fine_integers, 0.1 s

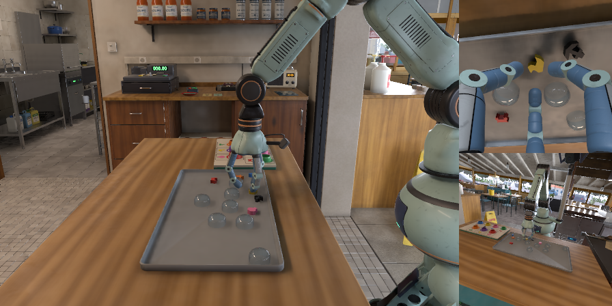R 457 157 31, 0 0 -100, 27 96 0, 35, tips 0 -25 147, 22 13 146, -23 13 146. Base. Camera 177 991 389, 36 -89 -30, -93 -37 -1
45669,15683,3104,4241,31094,67,3509,0,-2507,14688,2201,1301,14636,-2281,1250,14646,0,0,0

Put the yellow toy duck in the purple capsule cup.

45673,15689,1978,4236,31076,82,3091,0,-2402,14690,2052,1203,14636,-2032,1200,14646,5,3,0
